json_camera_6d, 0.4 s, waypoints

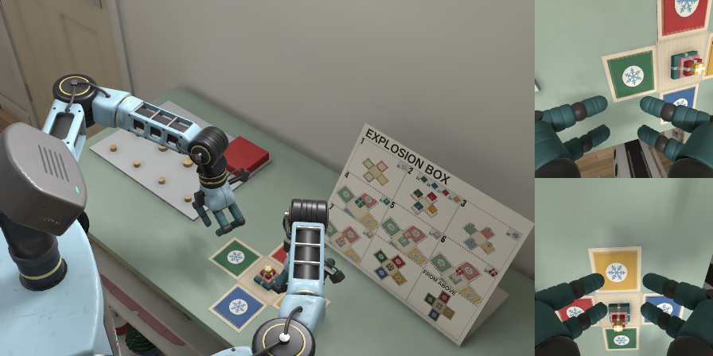R 75 234 1283, 0 74 68, -68 50 -54, 36, tips 19 -27 111, 19 26 110, -19 26 110, -19 -26 110. L -105 118 1397, 8 83 56, 60 40 -69, 30, tips 19 23 109, 19 -23 109, -19 -23 109, -19 23 109. Base. Camera 1121, 0 -73 -68
{"right": {"position": [0.075, 0.234, 1.283], "rotation": [0.735, 0.462, -0.497, -0.678, 0.497, -0.542], "gripper": 0.036, "thumb": [0.019, -0.027, 0.111], "index": [0.019, 0.026, 0.110], "middle": [-0.019, 0.026, 0.110], "ring": [-0.019, -0.026, 0.110]}, "left": {"position": [-0.105, 0.118, 1.397], "rotation": [0.792, -0.391, 0.468, 0.605, 0.404, -0.686], "gripper": 0.030, "thumb": [0.019, 0.023, 0.109], "index": [0.019, -0.023, 0.109], "middle": [-0.019, -0.023, 0.109], "ring": [-0.019, 0.023, 0.109]}, "base": [0.000, 0.000, 0.000]}

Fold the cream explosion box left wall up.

{"right": {"position": [0.073, 0.233, 1.283], "rotation": [0.735, 0.460, -0.498, -0.678, 0.497, -0.541], "gripper": 0.036, "thumb": [0.019, -0.027, 0.111], "index": [0.019, 0.026, 0.110], "middle": [-0.019, 0.026, 0.110], "ring": [-0.019, -0.026, 0.110]}, "left": {"position": [-0.107, 0.117, 1.397], "rotation": [0.792, -0.392, 0.467, 0.605, 0.403, -0.687], "gripper": 0.030, "thumb": [0.019, 0.023, 0.109], "index": [0.019, -0.023, 0.109], "middle": [-0.019, -0.022, 0.109], "ring": [-0.019, 0.023, 0.109]}, "base": [0.011, -0.010, 0.028]}
